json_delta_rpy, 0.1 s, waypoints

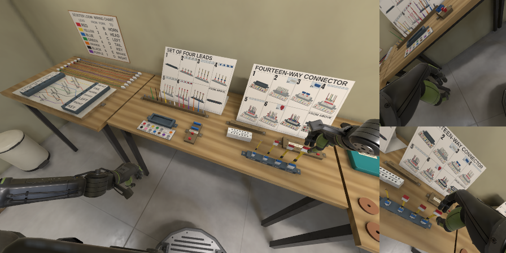R 449 -395 964, 1 1 -100, 95 -30 1, 18, tips 15 31 124, 24 63 125, 6 63 125, -10 40 66, -21 39 59. L 340 277 751, -1 -1 -100, -96 27 1, 24, tips 15 -27 124, 24 -66 125, 6 -66 125, -10 -40 66, -22 -39 59. Base. Head 6 49. Camera 99 8 1426, 65 7 -75, 10 -99 0

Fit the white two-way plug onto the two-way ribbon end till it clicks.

{"right": {"position": {"x": 0.2, "y": 0.0, "z": 0.4}, "rotation": {"roll": 0.0, "pitch": -0.1, "yaw": 0.0}, "grip": 0.21, "thumb": {"thumb_x": -0.2, "thumb_y": -1.9, "thumb_z": 0.4}, "index": {"index_x": 0.2, "index_y": 1.0, "index_z": 0.1}, "middle": {"middle_x": 0.0, "middle_y": 1.0, "middle_z": 0.4}, "ring": {"ring_x": -0.1, "ring_y": -0.2, "ring_z": 0.2}, "little": {"little_x": 0.0, "little_y": 0.0, "little_z": 0.3}}, "left": {"position": {"x": -0.5, "y": 0.5, "z": 0.9}, "grip": 0.24, "index": {"index_x": 0.0, "index_y": -0.1, "index_z": 0.0}, "middle": {"middle_x": 0.0, "middle_y": 0.7, "middle_z": -0.7}, "ring": {"ring_x": 0.0, "ring_y": 0.0, "ring_z": 0.1}, "little": {"little_x": 0.4, "little_y": -0.1, "little_z": -1.5}}, "base": {"forward": 0.2, "left": 0.2, "turn_left": 0.0}, "head": {"pan": -0.7, "tilt": 0.2}}
